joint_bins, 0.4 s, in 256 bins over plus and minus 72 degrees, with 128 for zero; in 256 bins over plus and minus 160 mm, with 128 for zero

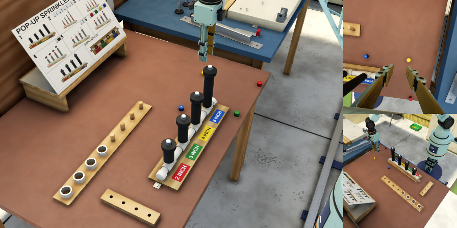R joints 31 47 90 0 44 -31, 762 -442 160, -1 1 -100, 0 -100 -1, 49. Torso joints 165. Camera 252 834 1109, 34 -64 -69, -88 -47 0

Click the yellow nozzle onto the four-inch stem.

131 140 119 128 125 125 71 128
